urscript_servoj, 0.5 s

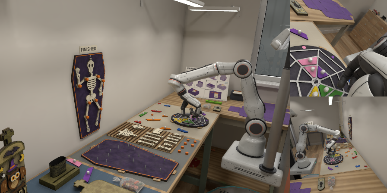R joints -14 14 99 -55 125 119, 468 33 40, 3 0 -100, -85 -53 -3, 7, tips 25 46 154, 25 88 157, 9 62 101, -14 58 89, -31 57 81. Torso joints 306. Base. Camera -127 1536 641, 52 -81 -28, -83 -56 5
servoj([-0.2368, 0.2416, 1.7334, -0.9686, 2.1856, 2.0763])
rq_move(241)
set_thumb([0.025, 0.046, 0.154])
set_index([0.025, 0.088, 0.157])
set_middle([0.009, 0.062, 0.101])
set_ring([-0.014, 0.058, 0.089])
set_little([-0.031, 0.057, 0.081])
set_torso([0.306])
set_base([0.000, 0.000, 0.0000])

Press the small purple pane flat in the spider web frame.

servoj([-0.0771, 0.2562, 1.7135, -0.9463, 2.2644, 2.1392])
rq_move(242)
set_index([0.025, 0.088, 0.156])
set_middle([0.008, 0.062, 0.105])
set_ring([-0.014, 0.058, 0.093])
set_little([-0.030, 0.056, 0.084])
